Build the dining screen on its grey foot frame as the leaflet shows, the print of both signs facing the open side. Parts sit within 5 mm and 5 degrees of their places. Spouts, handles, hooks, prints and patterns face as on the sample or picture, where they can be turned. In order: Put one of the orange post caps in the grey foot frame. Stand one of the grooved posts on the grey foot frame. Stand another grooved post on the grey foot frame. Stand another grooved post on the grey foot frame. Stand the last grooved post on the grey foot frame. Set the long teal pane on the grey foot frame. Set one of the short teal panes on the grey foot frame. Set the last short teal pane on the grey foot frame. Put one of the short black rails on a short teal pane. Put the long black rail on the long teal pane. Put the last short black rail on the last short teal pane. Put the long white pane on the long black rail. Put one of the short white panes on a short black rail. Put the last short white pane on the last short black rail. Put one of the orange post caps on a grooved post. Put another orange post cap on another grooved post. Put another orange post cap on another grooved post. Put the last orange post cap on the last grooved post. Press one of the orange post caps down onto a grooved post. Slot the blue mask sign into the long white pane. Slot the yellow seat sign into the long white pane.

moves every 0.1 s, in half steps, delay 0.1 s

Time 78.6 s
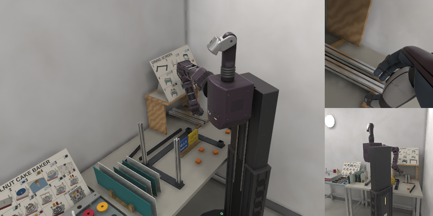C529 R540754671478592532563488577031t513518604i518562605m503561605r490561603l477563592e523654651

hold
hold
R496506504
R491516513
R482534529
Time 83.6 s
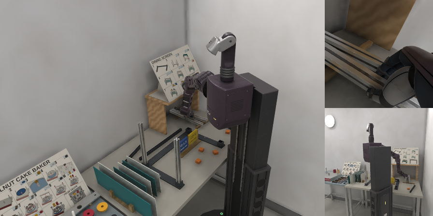C529 R527776703479592534562486577016t514526604i516555605m503554604r489553602l477552591e534678647

R543458461
R549468456
R551476456
R549478458t500527488r501497500
R539480465
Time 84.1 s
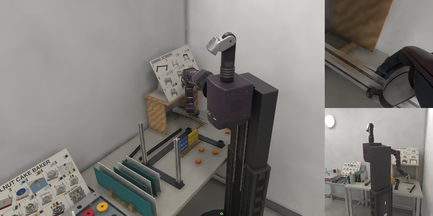C529 R538768694479592534562486577016t514526604i516555605m503554604r489553602l477552591e531667651

R528486474
R513492485r500496499
R506496494500500500500
hold
hold
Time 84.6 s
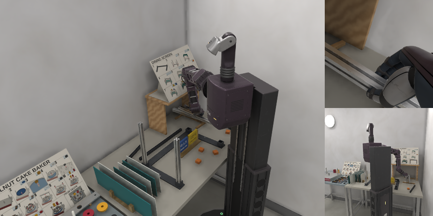C529 R544765689479592534562486577016t513526604i516555605m503554604r490553602l477552591e531664651

hold
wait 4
R497498486498504502500
R498498472494508504500
R496498450489516509500
R495496432483522511500t499527488i501485495r500495498
